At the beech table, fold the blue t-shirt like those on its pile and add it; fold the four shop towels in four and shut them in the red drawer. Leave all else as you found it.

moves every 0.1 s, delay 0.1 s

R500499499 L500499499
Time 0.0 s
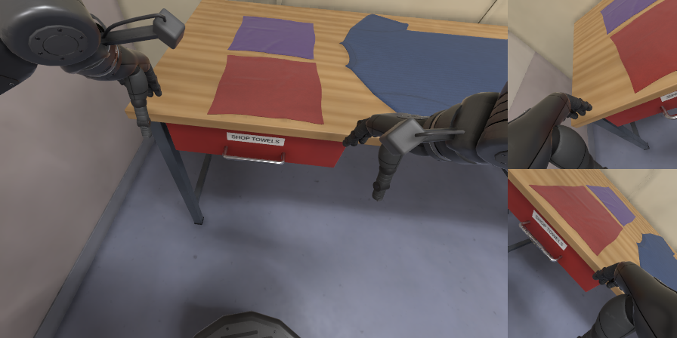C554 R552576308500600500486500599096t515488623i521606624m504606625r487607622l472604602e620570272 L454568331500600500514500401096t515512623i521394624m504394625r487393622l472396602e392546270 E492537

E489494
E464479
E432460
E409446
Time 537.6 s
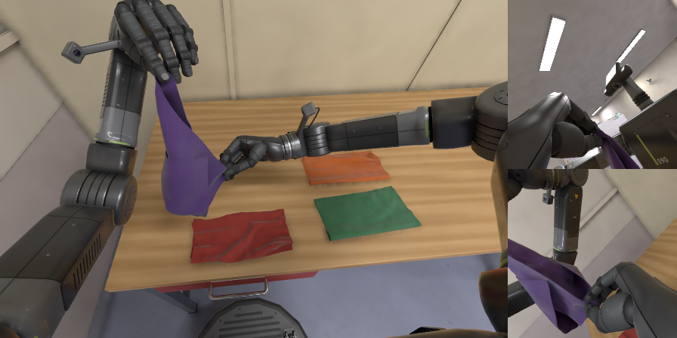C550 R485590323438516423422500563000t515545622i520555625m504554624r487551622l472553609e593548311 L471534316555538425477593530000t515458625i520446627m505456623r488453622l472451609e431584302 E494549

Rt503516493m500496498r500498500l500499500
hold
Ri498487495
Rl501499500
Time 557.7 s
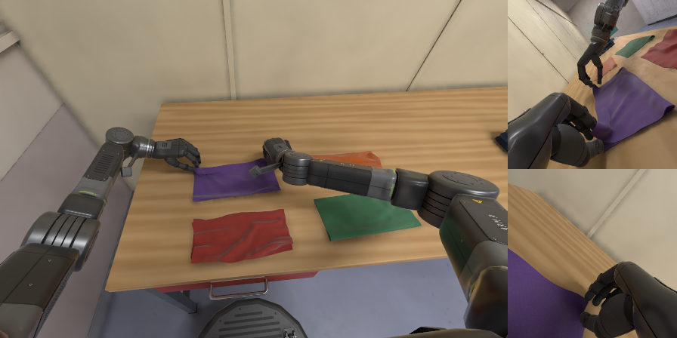C550 R513639376491593535477464591018t515530624i521563625m504563626r487563622l472565609e593587303 L449639367545589508413545483007t515464624i521443625m504443626r488442622l472440609e412599287 E494549

R504484499496488498500t500498500i500502500m500502500r500502500l500503500 L489485497t500503500i500497501m500497500r500497500l500496500
R506481498495485498500t500495500i500505500m500505500r500505500l500506500 L487482495t500508500i500492500m500492500r500492500l500492500
R507480496495485498500t500498500i500501500m500501500r500501500l500502500 L486481494500500499500t500501500i500499500m500498500r500498500l500499500
R508480496495484498500t500496500i500504500m500504500r500504500l500504500 L485480494t500506500i500494500m500494500r500494500l500494500
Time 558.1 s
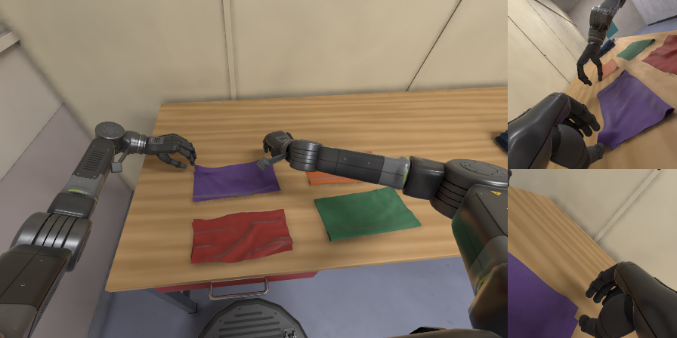C550 R514633376490596528464470589027t515526624i521568625m504568625r487568622l472570609e597579304 L444634366545589508412545483019t515470624i521436626m504436625r488436622l472433609e408597286 E494549

R508483495495484497500t500498500i500502500m500502500r500502500l500502500 L485481494500500499500t500502500i500499500m500498500r500498500l500498500
R508486496495484497500t500497500i500503500m500503500r500503500l500503500e508468503 L487484494t500506500i500494500m500495500r500494500l500494500
R507489495496484497500i500502500m500502500e506469503 L488486494500500499500t500502500i500498500m500499500r500498500l500499500
R507492495497484497500t500498500 L490488493t500503500i500497500m500497500r500497500l500497500
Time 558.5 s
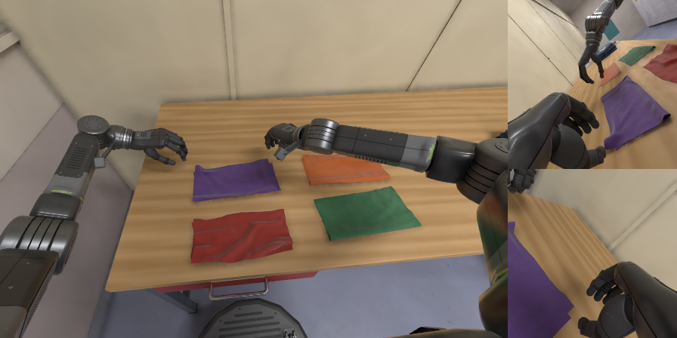C550 R517627374488598519444478580034t515523624i521571625m504571625r487572622l472574609e602567305 L438627364546589509413546483028t515475624i521432626m504431625r488431622l472429609e404596284 E494549

R506494495498484497500i500501500m500501500r500501500 L489489493
R505494495499484497500 L490490493500501499500t500502500i500498500m500498500e491495497
R506494495499484497500t500499500m500501500l501501500 L490491493r500499500l500499500
R506495494498484497500 L491491493m500499500
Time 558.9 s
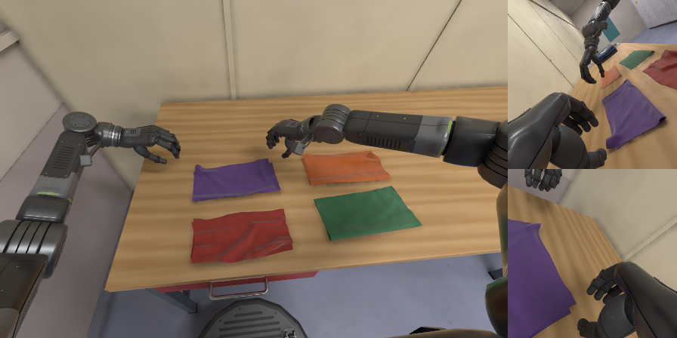C550 R519624372489598514429482568037t515521624i521573625m504573625r487573622l472575609e603558305 L435623362546588509413547483033t515477624i521429626m504429625r488428622l472426609e400595282 E494549

R506496494498484497500i500501500r500501500l500501500 L492490493500501500500t500501500i500499500r500499500l500499500
R505495494499483497500 L492490493
R505496493499483497500t500499500m500501500 L492491493500501499500t500501500m500499500r500499500l500499500
R505496493498483497500 L492493492500501499500
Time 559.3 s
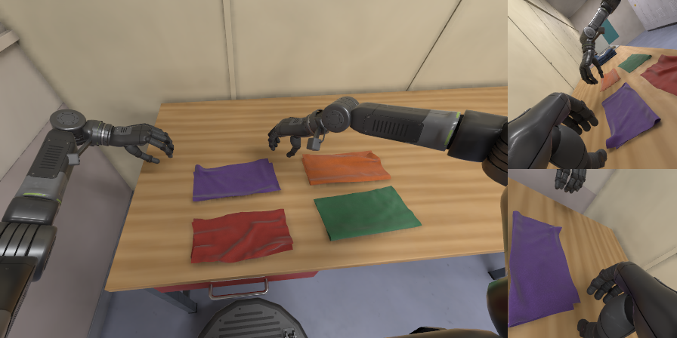C550 R522622370490599509415487551038t515520624i521573625m504574626r487574622l473576609e604557305 L431619360547588508413548484036t515478624i521427626m504428625r488427622l472425610e397594280 E494549

R505496493498483497500i500501500r500501500l500501500 L492493492
R505496493499484497500 L493493492500501499500t501501500
R505497493499484497500t500499500e494501504 L494494492i500499500m500499500r500499500l500499500
R505498493499484497500e493500505 L494495491500501500500
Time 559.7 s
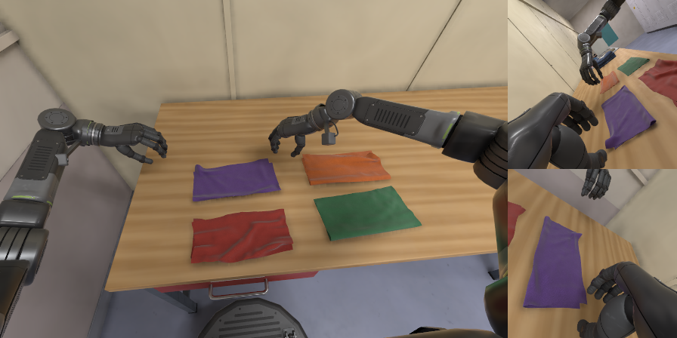C550 R524621367493600505404492528040t515520624i521574625m504574626r487575622l472577609e603560305 L427616357548587507414549486037t515479624i521427626m504427626r488426622l472425610e395594278 E494549

R504497493499484497500m500501500 L494495491501501500500t500501500
R504498493498484497500 L495496491
R504498493498485497500 L497496492500501499500
R504499494499488497500 L498498493
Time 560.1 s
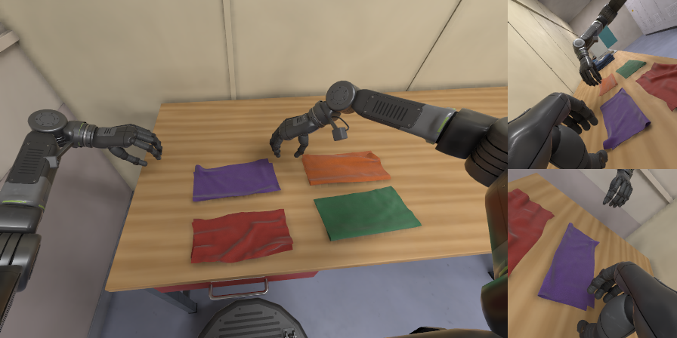C550 R526621365496600502400496505041t514519624i521575625m504575626r487575622l472577609e600560307 L425615353549587508414549487039t515480624i521426626m504426626r488426622l472424610e393595276 E494549

R503499495500491498500r500501500l500501500 L498499494l500499500
R502499496500494499500
R501499497499496499500 L499498497
R501499498
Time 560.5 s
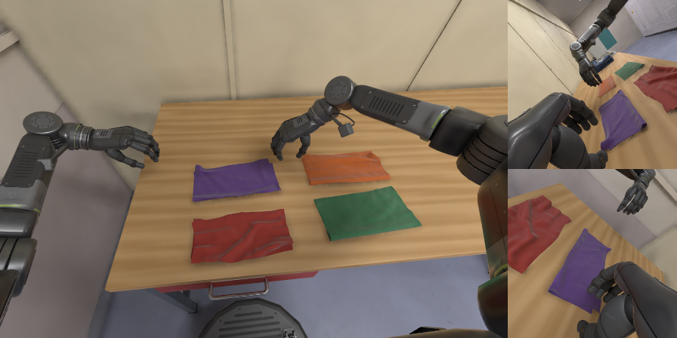C550 R527621363499600501400499491041t514519624i521575625m504575626r487576622l472578609e599561308 L424615351549587507414550487039t515480624i521426626m504426626r488425622l472423610e392595274 E494549

hold
hold
R502498499 L503499499
R504498498500501501500 L505500499500500502500i500499500r500499500
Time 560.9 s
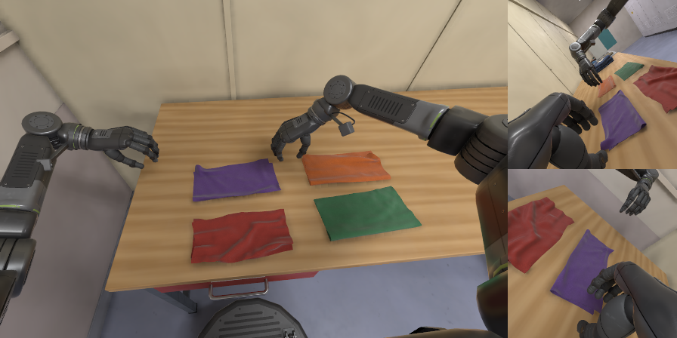C550 R528621363500600500401500490041t514519624i521575625m504575626r487576622l472578609e598561309 L424614351549587507414550487039t515480624i521426626m504426626r488426622l472423610e392595274 E494549

R508496495500503501500 L509502499499500503500
R512495493500504501500 L513504500499500505500t500501501m500499500
R518493491501506501500 L519506500499500506500t500501501
R521492489501507501500 L523508501499500508500t500501500i500499500r500499500l500499500
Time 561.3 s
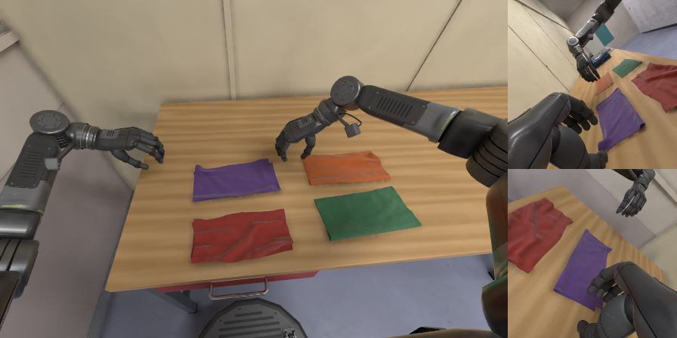C550 R531619361499600500400499494041t514519624i521575625m504575626r487576622l472578609e602560306 L428616351545589506412545487041t515481625i521425626m504425626r488425622l472423610e393596274 E494549

R525490487500508502500e526492479 L527509501499500510500
R528489485500509502500 L529510501499500511500t500501500m500499500l500499500
R530489484500510502500 L529511501499500511500t500501500
R530490483500510502500 L527511500499500512500t500501500i500499500m500499500r500499500l500499500
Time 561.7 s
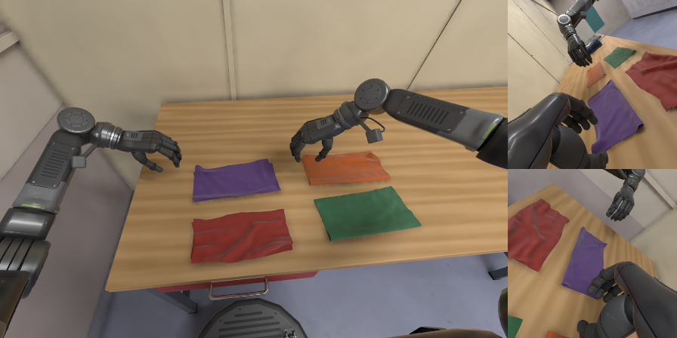C550 R541616356497600501400496506041t514519624i521575625m504575626r487576622l472578609e612558298 L438621352532595504406532486042t515482625i521424626m504425626r488424622l472422610e395597275 E494549

R530490483500511502500 L525511501499500512500
R530491482500511502500 L523511501499500512500t500501500m500499500r500499500l500499500
R529491482500510502500 L520511501499500512500
R529491482500510502500 L517511500499500512500t500501500i500499500r500499500l500499500
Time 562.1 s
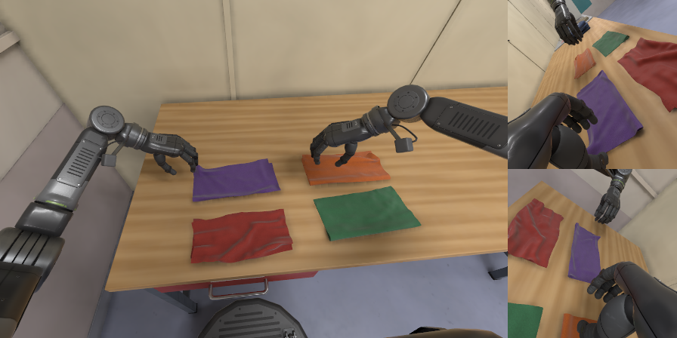C550 R553612349494600502402493521041t514519624i521575625m504575626r487576622l472578609e622556285 L447626353515599502402515486044t515483625i521424626m504424626r488423622l472421610e398598279 E494549

R529491482500510502500 L513511500499500510500
R529492482500511502500 L510510500499500508500
R529492481501512502500 L508510500
R529493481501513502500 L506511500500500502500
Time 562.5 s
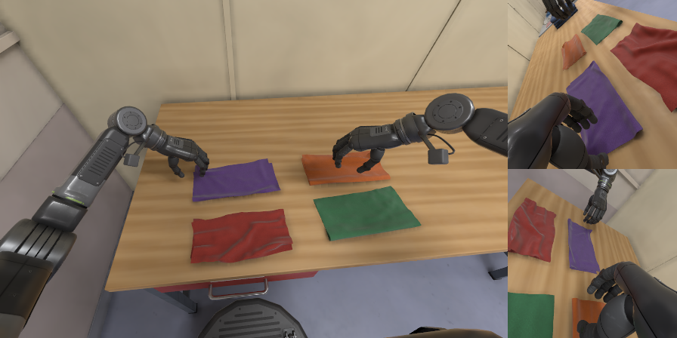C550 R565609343491600504407490535041t514519624i521575625m504575626r487576622l472578609e630555271 L452631353502600500401502486045t515483625i521423626m504423626r487422622l472421610e402598282 E494549

R528493480501513502500 L505511499
R528493480501513502500 L505510499
R527493480501513503500 L503510499
R527494481501513503500 L502510500
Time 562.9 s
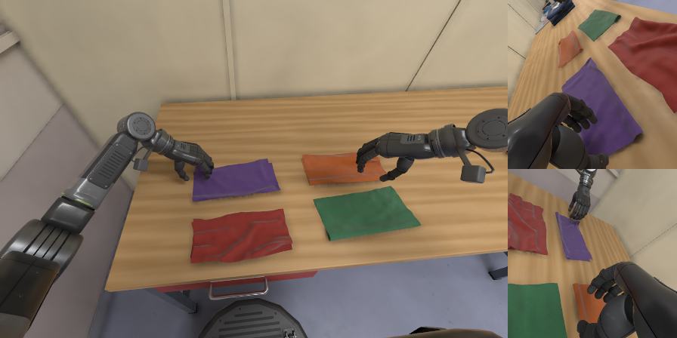C550 R577607335489599507415487552041t514519624i521575625m504575626r487576622l472578609e635553254 L454636354501600500401501486045t515483625i521423626m504423626r487422622l472421610e404599282 E494549

R524495482501512502500e503497463 L502509500
R521496484501510501500e501500468 L501507500
R517496487501508501500 L500506499
R513497490501506501500 L500504499
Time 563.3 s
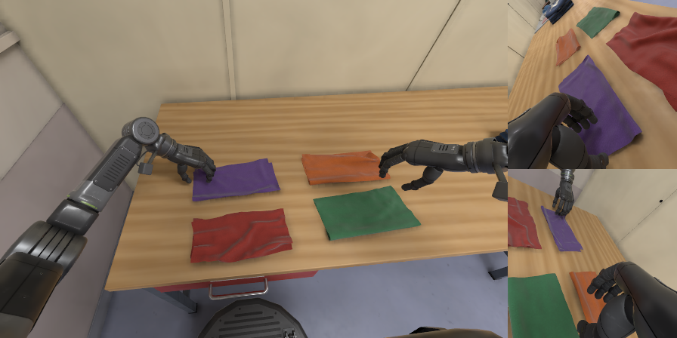C550 R587605329487599511425483564041t514519624i521575625m504575626r487576622l472578609e636551239 L455639354501600500401501486045t515483625i521423626m504423626r487422622l472421610e405600282 E494549

R508498494500505501500 L500503500
R505499496 L499501500
R502499498500501500500
hold
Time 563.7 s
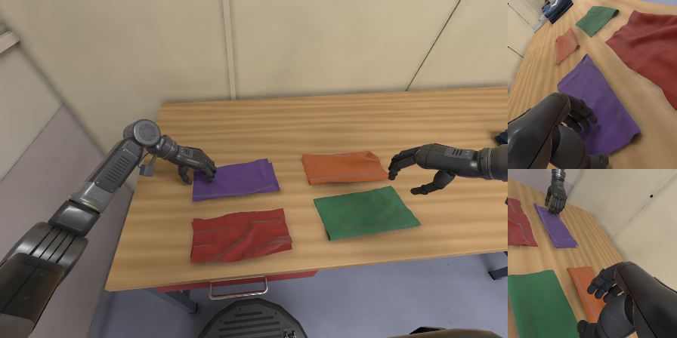C550 R590605326487598512429482568041t514519624i521575625m504575626r487576622l472578609e636551233 L455640354501600500401501486045t515483625i521423626m504423626r487422622l472421610e405601282 E494549

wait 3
L499500500
R498498500 L499500501
hold
R498499500 L499499500
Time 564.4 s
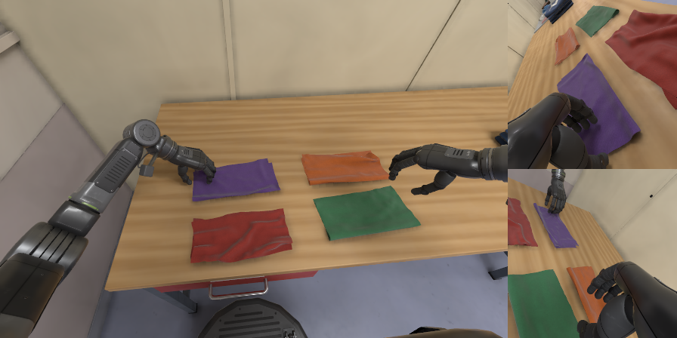C550 R590605326487598512429482568041t514519624i521575625m504575626r487576622l472578609e636551232 L455641354501600500401501486045t515483625i521423626m504423626r487422622l472421610e405601282 E494549

hold
hold
L499503500
L499506500
L500508499
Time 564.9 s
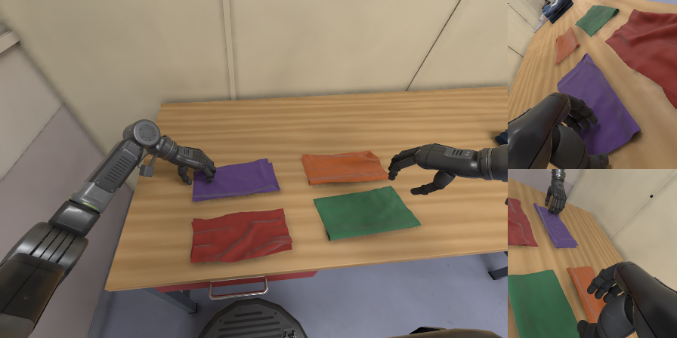C550 R590605326487598512429482568041t514519624i521575625m504575626r487576622l472578609e636551233 L455641354501600500401501486045t515483625i521423626m504423626r487422622l472421610e405601282 E494549

L499507499
hold
L499501500
hold
Lm500499500
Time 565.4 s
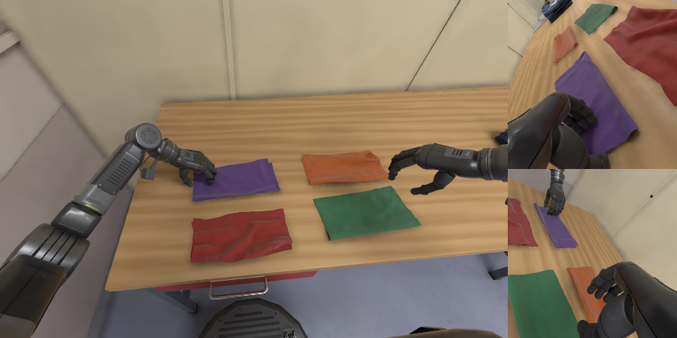C550 R590605326487598512429482568041t514519624i521575625m504575626r487576622l472578609e636551233 L455643354501600500401501486045t515483625i521423626m504423626r487422622l472421610e406602282 E494549

hold
hold
L499502500i499500499m500499500
hold
L499503500
hold
R499499500
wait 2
L498503499t500499500r500504500l500504500
L497503499t500493499i500503500m500501500r500505500l500505500
L496503499t501487498i500506500m500503500
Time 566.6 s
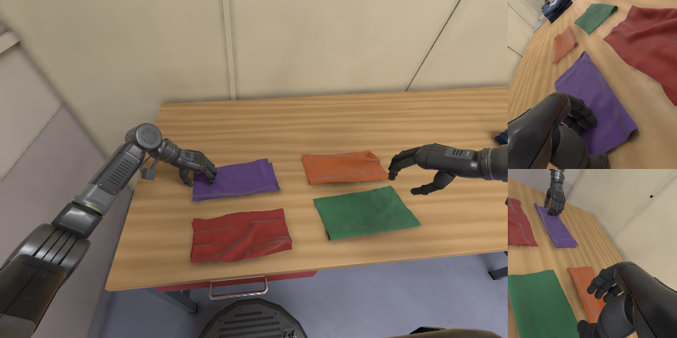C550 R590605326487598512429482568041t514519624i521575625m504575626r487576622l472578609e636551233 L455644354501600501401501486045t515483624i521423625m504423625r488424622l472423610e406602282 E494549

L496503499t502479496i500510499m500506499
L495503499t502479495i500511498m500507499r500503500l501502500
L495503499t501484496i500511498m500507499r500504500l501504500
L495503499i500509499m500506500r500506500l500506500
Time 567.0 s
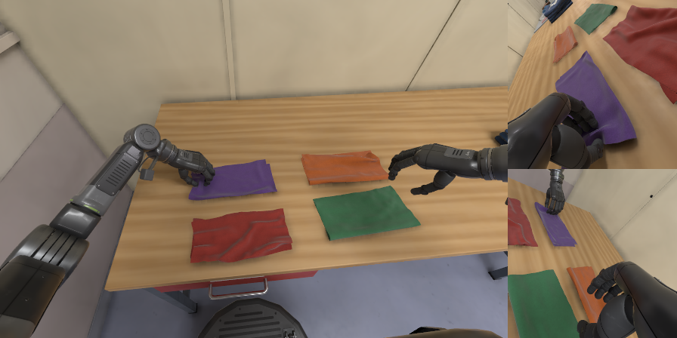C550 R590605326487598512429482568041t514519624i521575625m504575626r487576622l472578609e636551233 L454644354502600501401502486016t517461620i521433624m504429624r488428622l472426610e405602281 E494549

L495503499t500495499i500507500m500506500r500505500l500506500
L495503499t500496499i500506499m500505500r500505500l500505500
L495503499t500496499i500505499m500504500r500505500l500504500
L495504499t500495499i500506499m500504500r500505500l500504500
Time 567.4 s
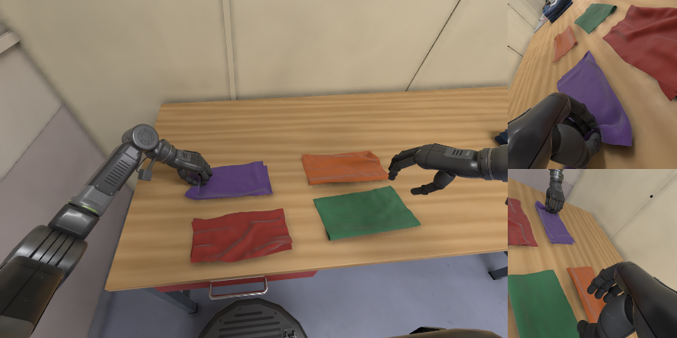C550 R590605326487598512429482568041t514519624i521575625m504575626r487576622l472578609e636551233 L453644354502600501401502486003t517456619i521439623m504436623r488435622l473433610e405602281 E494549

L495504499
L495504499t500494498i500507499m500504500r500503500l500503500
L494504499t500493497i500508498m500504499r500503500l500503500
L494504498t500492497m500505499
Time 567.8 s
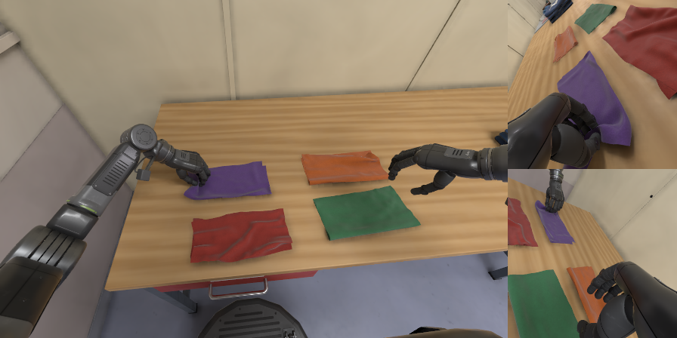C550 R590605326487598512429482568041t514519624i521575625m504575626r487576622l472578609e636551233 L452644354502600501401502486001t517455620i521440624m504438624r488440622l472437610e405602281 E494549

L494505498i500508498r500502500l500502500
L494504498
L494504499t501491497i499509498m501505499r500501500l500502500
L494505499i499510497r500502500
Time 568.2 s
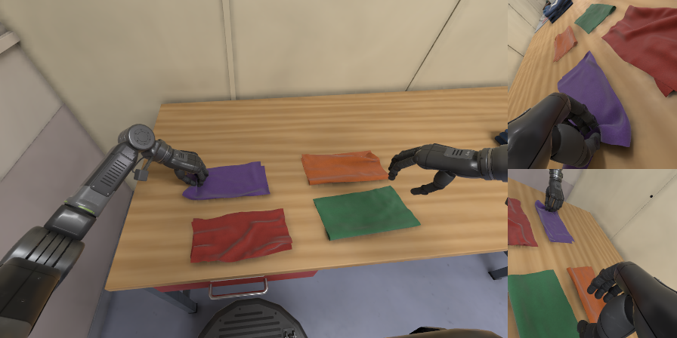C550 R590605326487598512429482568041t514519624i521575625m504575626r487576622l472578609e636551233 L451644354502600501401502486000t517455620i521440624m504440624r488442622l472440610e404602280 E494549

L494505499t501490496
L495504499i500511496m500505498r500502500l500502500
Lt501489495
hold
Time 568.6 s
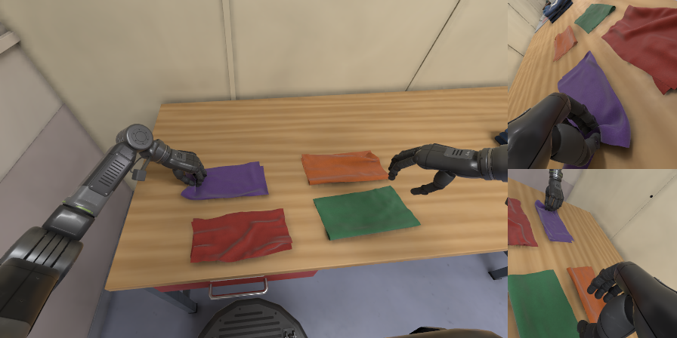C550 R590605326487598512429482568041t514519624i521575625m504575626r487576622l472578609e636551233 L450644354502600501401502486000t517455621i521440625m504440625r488444622l472442610e403602280 E494549

hold
hold
Lm500506498
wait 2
L498500499
L498496499
L500491500
L502486501499501501500r500501500
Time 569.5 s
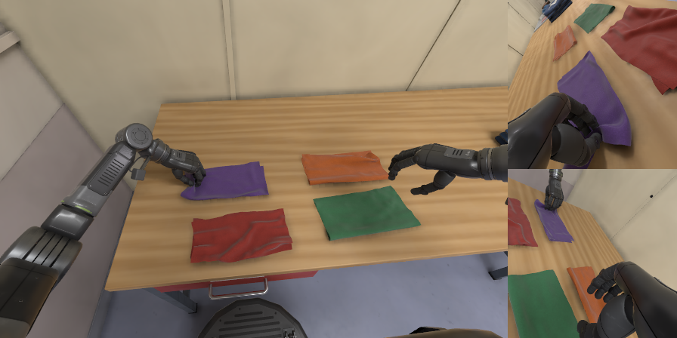C550 R590605326487598512429482568041t514519624i521575625m504575626r487576622l472578609e636551233 L449643353501600500401501486000t517455621i522440625m504441625r488444622l472443610e403601280 E494549

L504482501
L507480501500500502500
L509479501500500504500
L511479501499500506500
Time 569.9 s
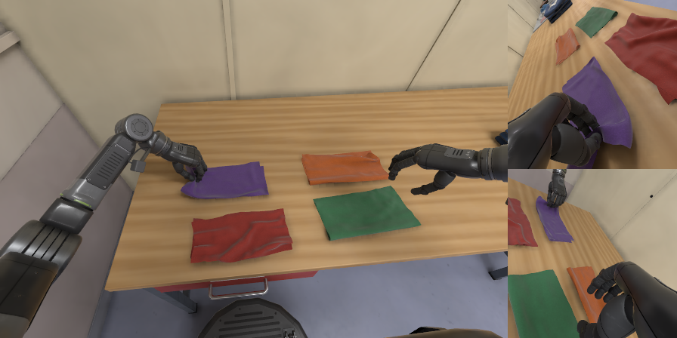C550 R590605326487598512429482568041t514519624i521575625m504575626r487576622l472578609e636551233 L452636354499600500401499486000t517455621i522440625m504441625r488445622l472443610e403599282 E494549

L513479502499500506500
L515480502499500507500
L517483502499500507500
L518485502499500508500
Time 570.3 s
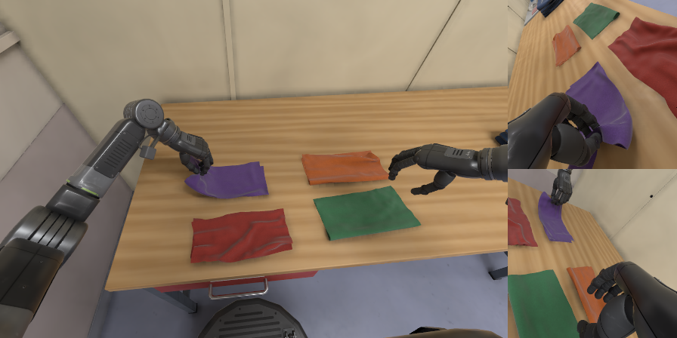C550 R590605326487598512429482568041t514519624i521575625m504575626r487576622l472578609e636551233 L457628354489599498401489487000t517455621i522440625m504441625r488445622l472443610e406595287 E494549

L519488502499500508500
L519490503499500508500t500488495
L521491503499500507500
L521492502499500507500l500501500
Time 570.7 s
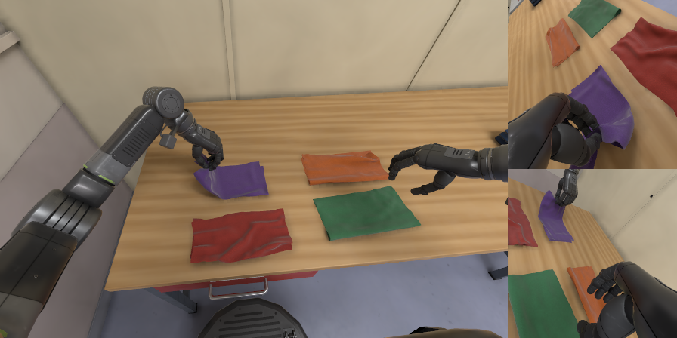C550 R590605326487598512429482568041t514519624i521575625m504575626r487576622l472578609e636551233 L465623356478598497403478487000t517455621i522440625m504441625r488445622l472443610e412591293 E494549

L519495502499500506500
L516496502500500505500
L511497501500500504500
L507498500
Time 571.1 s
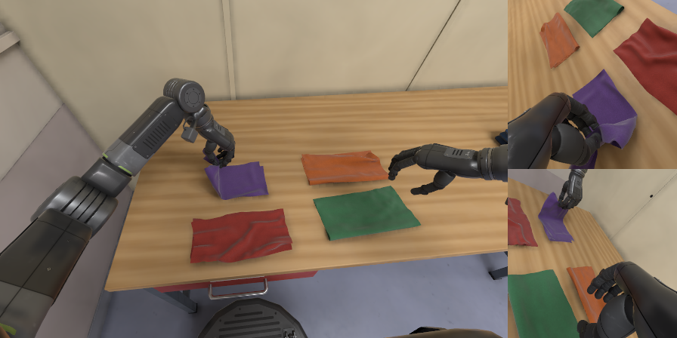C550 R590605326487598512429482568041t514519624i521575625m504575626r487576622l472578609e636551232 L472621357470595496405470487000t517455621i522440625m504441625r488445622l472443610e419588298 E494549

hold
L500500500500500500500
hold
hold
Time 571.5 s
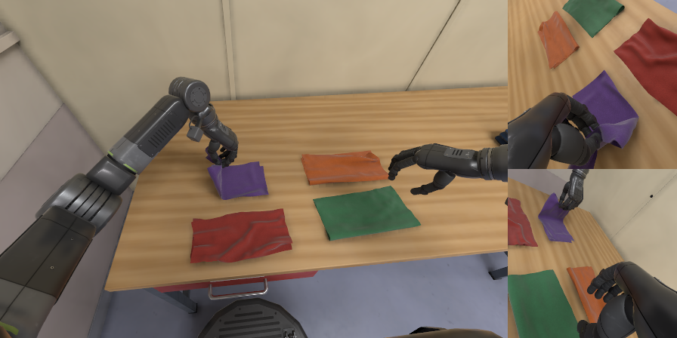C550 R590605326487598512429482568041t514519624i521575625m504575626r487576622l472578609e636551232 L473622357469595495406469487000t517455621i522440625m504441625r488445622l472443610e421587299 E494549

hold
L501499500500500501500
L504499500
L508500501500500503500
L511501501500500505500
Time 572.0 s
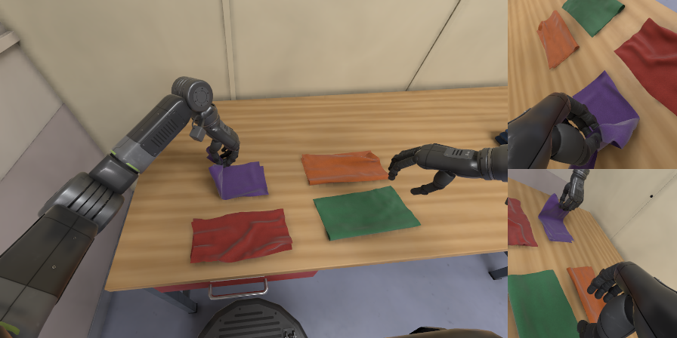C550 R590605326487598512429482568041t514519624i521575625m504575626r487576622l472578609e636551232 L474622357468595495406467487000t517455621i522440625m504441625r488445622l472443610e422587299 E494549

L515503502499500506500
L518505502499500507500
L520506502499500508500
L519506502500500509500
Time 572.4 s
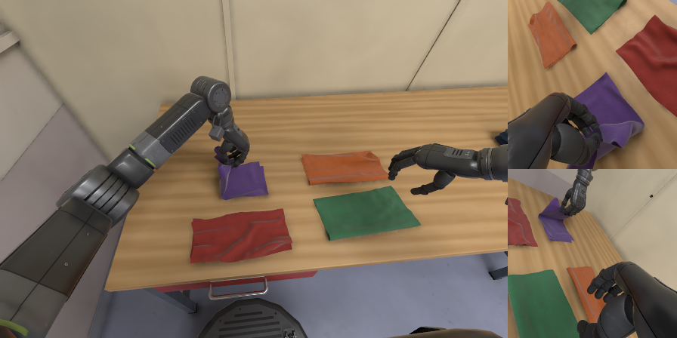C550 R590605326487598512429482568041t514519624i521575625m504575626r487576622l472578609e636551232 L481623358459591494410459488000t517455621i522440625m504441625r488445622l472443610e430584302 E494549

L518508502500500509500
L516509503500500509500e526487507
L515511503499500508500e526484506
L514512502499499507500e527485505
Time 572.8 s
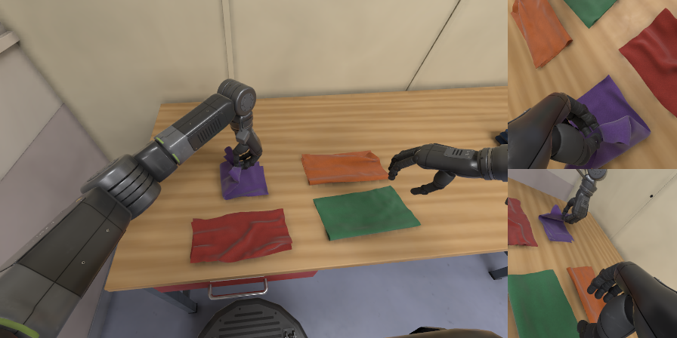C550 R590605326487598512429482568041t514519624i521575625m504575626r487576622l472578609e636551232 L488627359448585493416447488000t517455621i522440625m504441625r488445622l472443610e440580305 E494549

L514515502499499507500e530487503
L513517502499499507500e533488501
L511517502499500507500e536490498
L510516502500500507500e538491496
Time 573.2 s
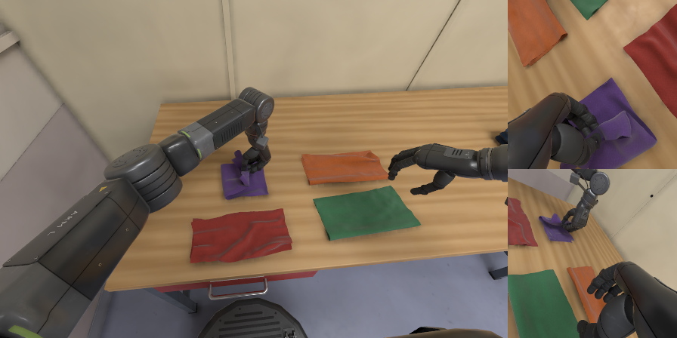C550 R590605326487598512429482568041t514519624i521575625m504575626r487576622l472578609e636551232 L493633360439579490422438488000t517455621i522440625m504441625r488445622l472443610e452575306 E494549

L507515501500500506500e537493493
L504511501500500504500e534495492
L502507500500500502500e526496493
L501505499500500502500e519497493
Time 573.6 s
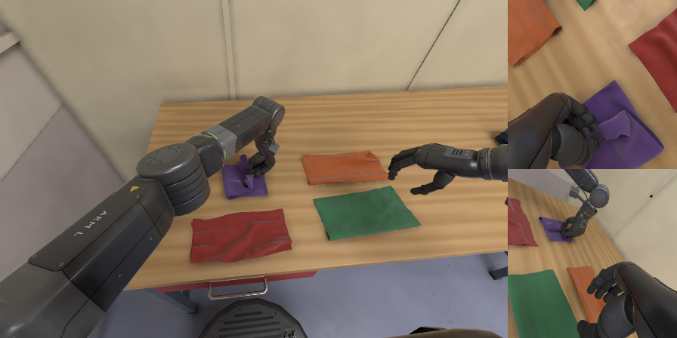C550 R589605326487598512429482568041t514519624i521575625m504575626r487576622l472578609e635551232 L495639361433574489427433489000t517455621i522440625m504441625r488445622l472443610e466572304 E494549

Le511499496
hold
hold
hold
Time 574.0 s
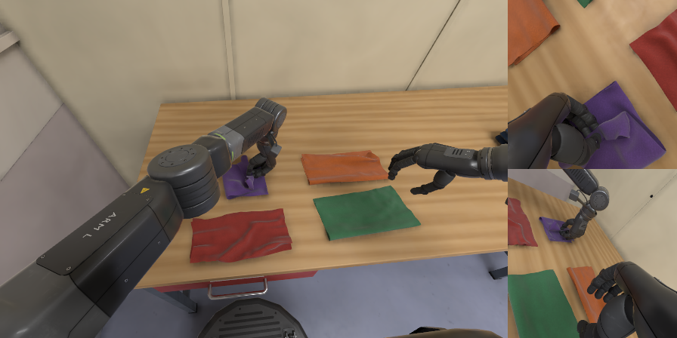C550 R589605326487598512429482568041t514519624i521575625m504575626r487576622l472578609e635551232 L496640361432573489428432489000t517455621i522440625m504441625r488445622l472443610e471571303 E494549

L499499499501500498500
L500498500501500496500t500491496i499510497
L501499500501500493500t500495498i499508498m500503499r500498500l500498500
L502499500501500490500t499506502i499502500m500499500r500494500l500494500
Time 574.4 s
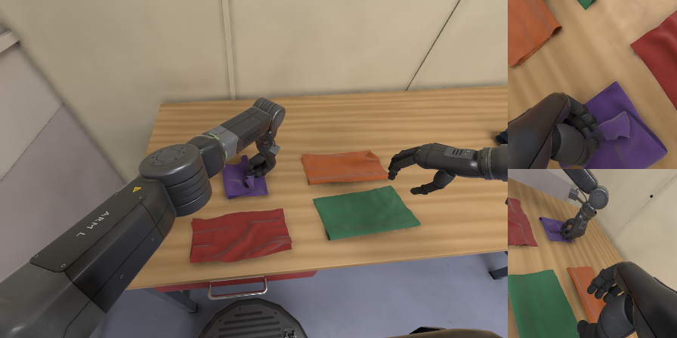C550 R589605326487598512429482568041t514519624i521575625m504575626r487576622l472578609e635551232 L496640361434575490426433488000t517455621i521440625m504441625r488445622l472443610e467572304 E494549

L502498499502500487500t498512503i500497500m500496500r500492500
L503498500502500485500t498513503i500497500r500494500l500494500e466503506
L504499499502500484500t499512502i500493501m500494501r500494500l500493500
L504499499502500485500t500505501i500497501m500498501r500498500l500496500e472500503
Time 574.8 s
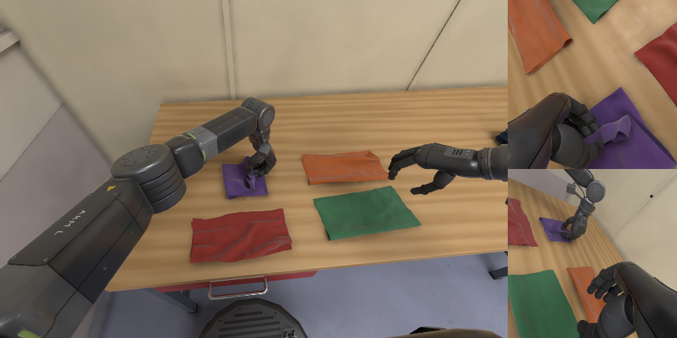C550 R589604326487598512429482568041t514519624i521575625m504575626r487576622l472578609e636551232 L498640361450586492415449487014t515467624i521438625m504438625r488438622l472437610e455575306 E494549

L505499499502500485500t500506500i500494500m500494500r500494500l500494500e475503501
L505499500502499485500t500502500i500499500m500499500r500498500l500499500e477504499
L506499499502499484500t500506500i500494500m500494500r500493500l500494500e478509497
L506499500502500485500t500502500i500499500m500498500r500499500l500498500e482510496
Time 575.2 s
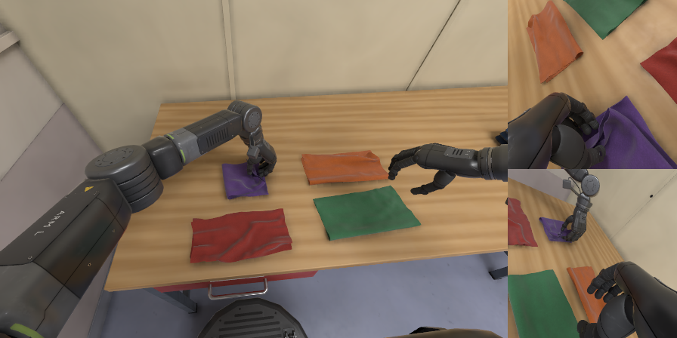C550 R590605326487598512429482568041t514519624i521575625m504575626r487576622l472578609e636551232 L502640362469595495406468485024t515473624i521433626m504434625r488433622l472431610e444576306 E494549

L508499500502500485500t500507500i500493500m500493500r500494500l501493499e485512494
L509499500503500485500t500501500i500499500m500499500r500499500l501499499e488512495
L511498500503500485500t500506500i500494500m500494500r500494500l500494500
L512498500502500485500t500502500i500499500m500499500r500498500l500499500
